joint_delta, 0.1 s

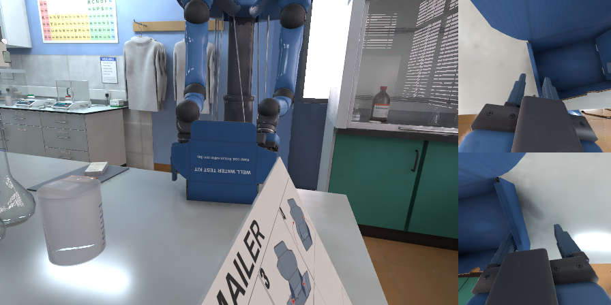R joints -1 13 77 0 -86 8, 532 -212 839, 7 -1 -100, -13 -99 0, 78. L joints -22 7 86 -2 -62 -9, 566 27 882, 50 -17 -85, -49 -87 -11, 37. Torso joints 779. Base. Camera 1396 -112 1167, -96 4 -26, 4 100 3

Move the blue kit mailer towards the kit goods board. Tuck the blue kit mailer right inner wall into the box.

R491503491498506510501 L497502497498501503499 B500500500
